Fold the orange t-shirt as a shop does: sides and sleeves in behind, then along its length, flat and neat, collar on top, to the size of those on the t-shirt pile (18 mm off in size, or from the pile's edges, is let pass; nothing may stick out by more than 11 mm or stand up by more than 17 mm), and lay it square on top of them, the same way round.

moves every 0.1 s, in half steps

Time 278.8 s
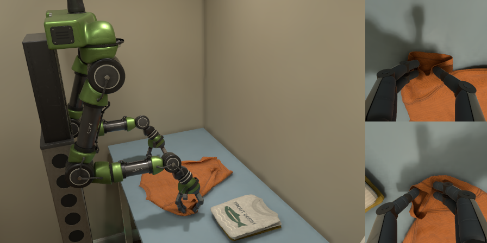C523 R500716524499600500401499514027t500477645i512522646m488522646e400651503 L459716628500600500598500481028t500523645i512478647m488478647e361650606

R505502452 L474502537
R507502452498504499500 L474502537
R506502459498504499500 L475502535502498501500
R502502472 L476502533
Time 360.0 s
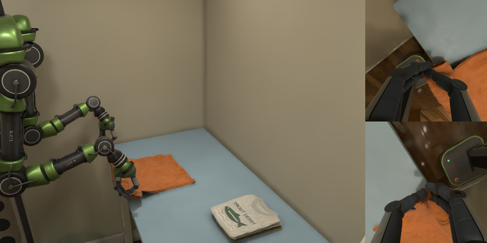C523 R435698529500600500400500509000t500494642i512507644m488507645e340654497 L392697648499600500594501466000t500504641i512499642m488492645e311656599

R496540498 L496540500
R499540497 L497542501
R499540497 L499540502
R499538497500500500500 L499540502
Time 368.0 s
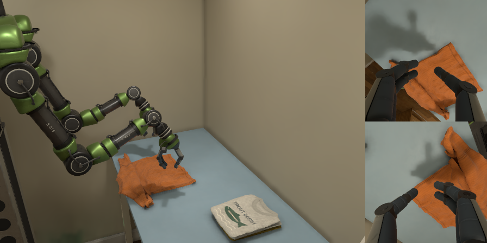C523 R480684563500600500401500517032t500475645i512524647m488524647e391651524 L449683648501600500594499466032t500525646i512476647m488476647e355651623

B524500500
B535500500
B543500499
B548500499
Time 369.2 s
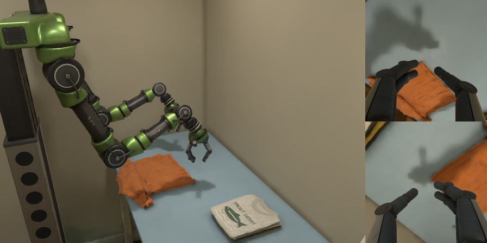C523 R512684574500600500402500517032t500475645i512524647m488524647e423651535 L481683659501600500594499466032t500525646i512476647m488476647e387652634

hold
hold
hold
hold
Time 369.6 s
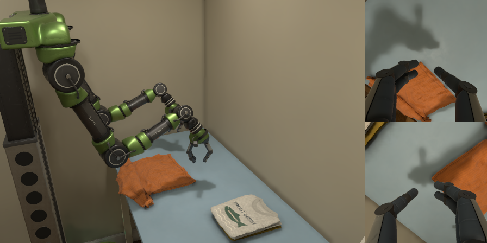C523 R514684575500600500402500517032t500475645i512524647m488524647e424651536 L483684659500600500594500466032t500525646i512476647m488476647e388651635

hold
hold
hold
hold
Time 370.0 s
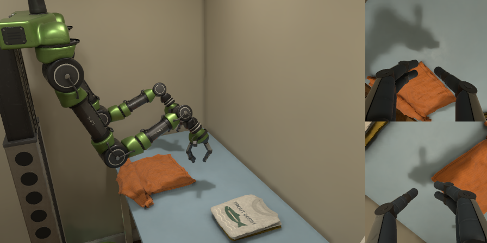C523 R513684575500600500402500517032t500475645i512524647m488524647e424651536 L482683659501600500594499466032t500525646i512476647m488476647e388651634

hold
R497504503501498498500t500502500i500499500m500499500 L496504494499498497500t500498500i500501500m500501500
R493512506501496494500t500506498i500494498m500495498 L493512486498496495500t500493498i500505499m500505499
R486524511499490488500t500503500i500496500m500496500 L488526473496492489500t500496500i500504500m500503500
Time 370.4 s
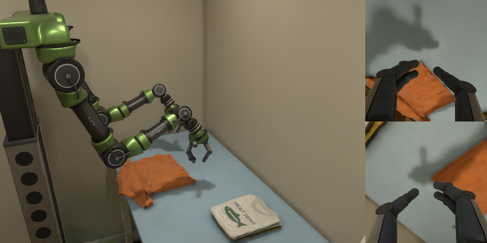C523 R513685575502600500401502516026t500478645i512521646m488521646e423651535 L482685658502600499594498467026t500522645i512478646m488478646e387652634

R483536517499486484500t500506498i500494498m500495498 L485538462496486485500t500493498i500506499m500505499
R479548521498484481500t500513496i500490497m500490497 L482550454495484482500t500487496i500511497m500510497
R480554524498484479500t500502500i500498500m500499500 L482554452496482480500t500501500i500499500m500500501
R481556522500484480500t500505499i500496500m500496500 L483556455495484482500t500505502i500497501m500498501
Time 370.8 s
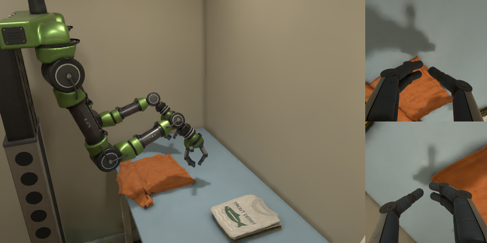C523 R510693579512599499401512507013t500485643i512515645m488516645e416654533 L479693651512599497596487476014t500515643i512484645m488483646e377655629

R482556520499486482500t500492503i500506502m500505502 L485556460497486483500
R486554516500488487500t500494502 L486554467497490488500
R487552514501492489500 L490554473500492491500
R490550508m500502501 L493550481
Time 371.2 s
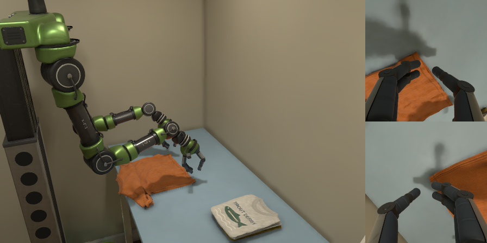C523 R508703582520598500402520500023t500479645i512519646m488519646e411655531 L478703645519598497596480483023t500521646i512480647m488480646e368657626

R491548505 L495550487
R495546502 L497546492499500497500
R495544502 L496546494
R497540501 L497540497
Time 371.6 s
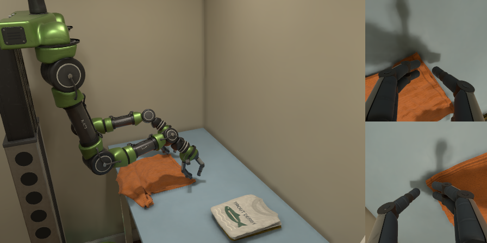C523 R507711583521598500402521500024t500479645i512520646m488520647e410655530 L477711644520598496596479483023t500521646i512480647m488480646e366657625

R496536500 L497536497
R497526501 L498526499
R498518499 L498518499
hold
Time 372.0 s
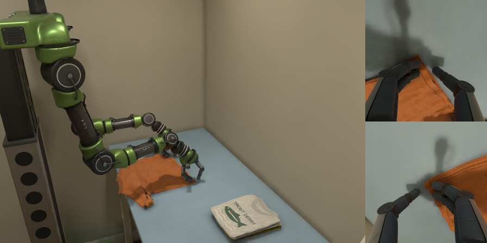C523 R507715583521598500402521500024t500479645i512520646m488520647e410655530 L477715644521598496596479483023t500521646i512481646m488481646e366657625

L500502500
R501502498 L503502503
R503502497m500501500 L506502505
R507502494 L509502509
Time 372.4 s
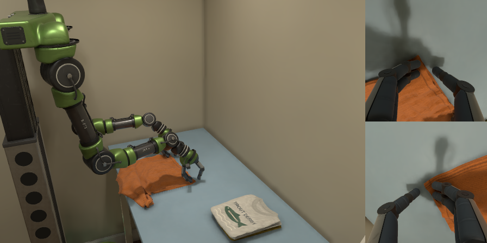C523 R508715583521598500402521500023t500479645i512520646m488519646e410655531 L478715645521598496596479483023t500521646i512481646m488481646e367657625

R510502493 L512502512i500498501m500499501
R513502495 L517502515
R516502494i500501501 L520502518m500498501
R518502495m500501501 L522502519
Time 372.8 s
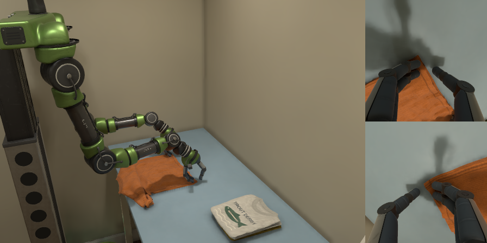C523 R510715582521598500402521500023t500479645i512520646m488520646e412655531 L481715647521598496596479483023t500521646i512481646m488481647e370656626

R520502496 L524502520
R521502498m500501501 L527502519
R522502501 L527502517
R522502504 L530502516
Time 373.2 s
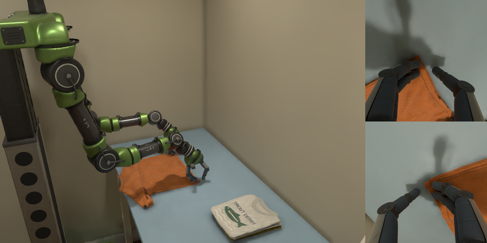C523 R514715582521598500402521500024t500479645i512520647m488520647e414654532 L486715650521598496596479483023t500521646i512480647m488480647e375655628

R522502506 L530502516i500498501
R523502506 L532502517
R525502507500498500500 L533502515m500498500
R527502508m500501500 L534502516500498500500i500498500
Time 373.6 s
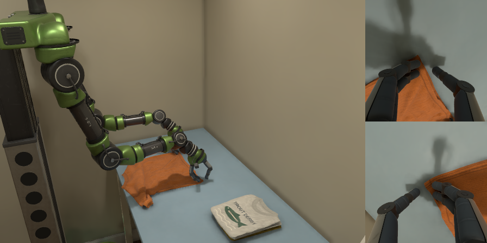C523 R518715584520598500402520500024t500479645i512520647m488520647e418653535 L491715653520598496596479483024t500521646i512480647m488480646e381654630

R529502509 L533502515i500498500
R531502510 L534502516
R531502510500498500500 L534502516500498500500
R532502512 L537502515m500500501
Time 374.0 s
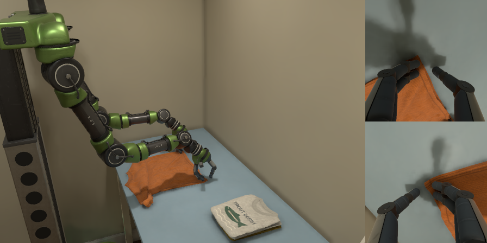C523 R523715585520598500402520499024t500479645i512520647m488520646e423651537 L497715655520598496597480484025t500521646i512480646m488479646e387652632

R534502513500496500500i500501500 L537502515501496498500
R536502512 L539502516
R538502513501496498500 L539502516i500499501
R538502513 L539502516500498500500
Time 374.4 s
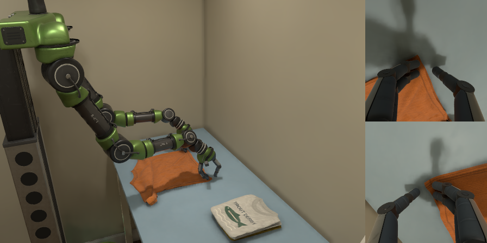C523 R529715588520598501402520497024t500479645i512520646m488520646e428648540 L504715658521598497597479486024t500521646i512479646m488480647e394649635

R540502514501496498500m500501501 L539502516500496500500
R542502515500496500500 L541502517
R543502516 L543502518500496500500
R545502517500496500500 L543502516500496500500
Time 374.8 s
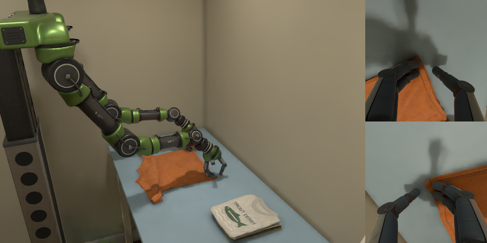C523 R536715591520598501402520495024t500479645i512520646m488520647e435644544 L511715661520598497597479488024t500521646i512480647m488480647e402645637

R543502516 L542502515500496500500
R542502515500496500500 L538504513501496498500
R536502512500496500500 L534504513501496498500
R531502510 L528502511
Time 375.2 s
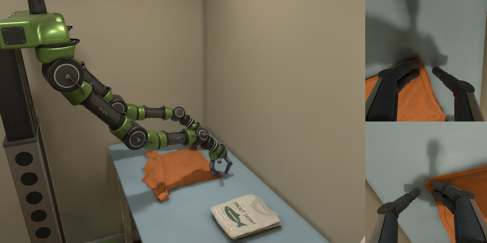C523 R543715593520598502402520492024t500479645i512521646m488520647e443638548 L517715664521598498597479491024t500521646i512480647m488480647e409639640

R523502506i500500501 L521502507500498500500i500499501
R516502503499498497500 L515502505500498500500m500500501
R510502502 L510504502
R504502500 Li500499501
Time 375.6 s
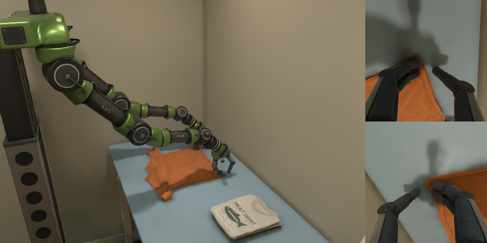C523 R546715595521598502403521491024t500479645i512520647m488520647e447635550 L520715665520598498598479492024t500521646i512480647m488480647e414636641

R503502499500500500500 Lm500499500
Lm500499500
Li500499500
hold
hold
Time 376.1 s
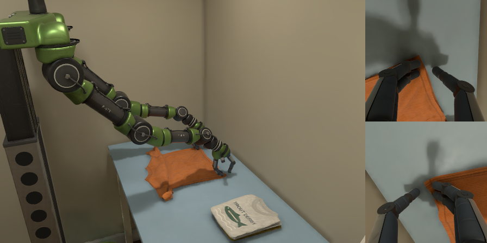C523 R547715595520598502403520491024t500479645i512520647m488520647e448634551 L521715665521598498597479492023t500521646i512481646m488480647e414635641

R497500497 L499498497m500499500
R497494497m500501500 L496494498
R495486496500502500500m500500499 L496486498500502500500i500498501
R496476494i500500499m500500499 L495476497499504502500
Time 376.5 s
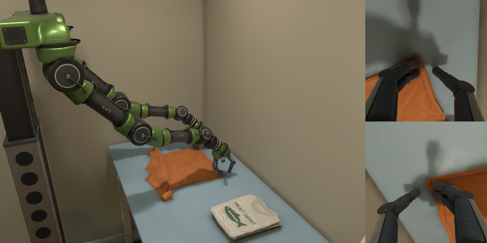C523 R547715595520598502402520491024t500479645i512521647m488520647e448634550 L521715665520598498598480491024t500521646i512480647m488480647e414636641

R493464492499504502500 L492462498501506503500i500499500
R489456490498504504500 L488456501501506503500
R485454489500504504500m500500501 L484454501500506504500i500501499
R486454487500504504500 L481454502500506504500
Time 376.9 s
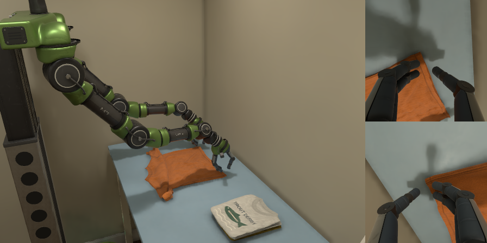C523 R545707593519598501402519494024t500479645i512520646m488520646e445637548 L519708665518598498598482488024t500521646i512480647m488480647e411638641

R482456481499504506500 L477452502501508507500
R476454476499504506500 L467454505501508507500
R466454469499504506500 L455454506501510507500
R459456461501504507500 L444454507501510507500
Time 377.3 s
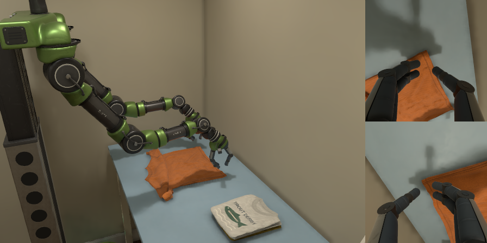C523 R541700589515599500401515496024t500479645i512520646m488520647e441641545 L513700666514599498597485482024t500521646i512480646m488480647e407641641

R452456451500504509500 L430456507501510507500
R445456444499502511500 L421456508502510510500
R439456437499502511500 L409456511502512510500
R431456430499502511500 L400456511501512512500
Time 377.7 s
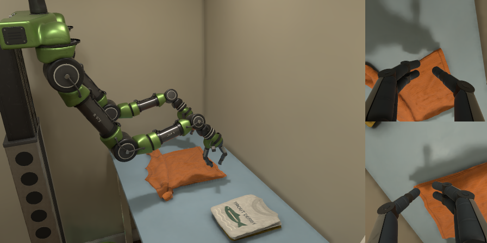C523 R533694581510599501401510498024t500479645i512520646m488520647e433646539 L502693668510599498597490477024t500521646i512480646m488480647e399646640

R425456424499502511500 L389456510501512512500
R421458419499502513500 L384458512503512512500
R423462423499502511500 L389462512504512511500
R431468430499502511500 L400468511502512510500
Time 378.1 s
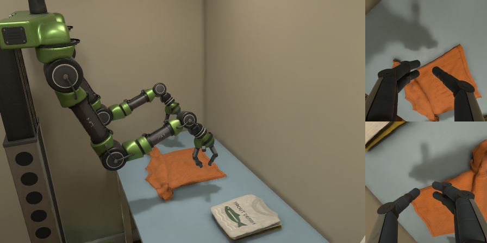C523 R518686567504600501400504499024t500479645i512520646m488520647e424652532 L481686670504600499595496469024t500521646i512480646m488480647e388651638

R447476447498502508500 L423476509501508507500
R464484463 L447484504501506507500
L472492503
R491496491499500502500 L487496500
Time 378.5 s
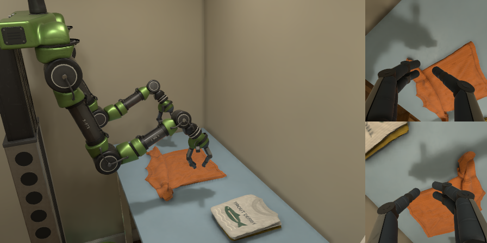C523 R512683561501600500400501500024t500479645i512520646m488520647e418654529 L472683672500600500594500466024t500521646i512480646m488480647e383652637

hold
hold
hold
B496500500
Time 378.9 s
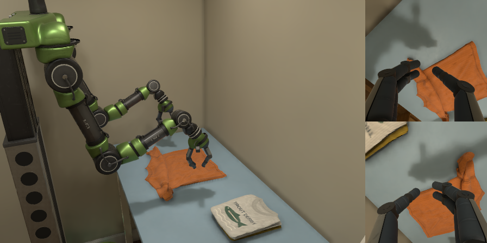C523 R512683561500600500400500500024t500479645i512520646m488520647e418654529 L472683672500600500594500466024t500521646i512480646m488480647e383652637

B484501500
B467501500
B454502500
B449502500
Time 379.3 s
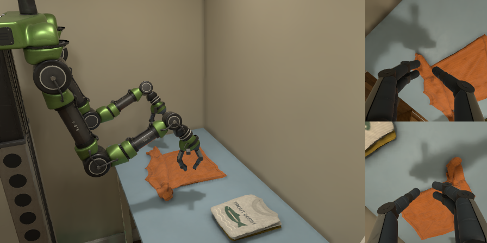C523 R499683557500600500400500500024t500479645i512520646m488520647e407654525 L458683667500600500594500466024t500521646i512480646m488480647e371653633

B453502500
B463501500
R514508504 B480501500
hold
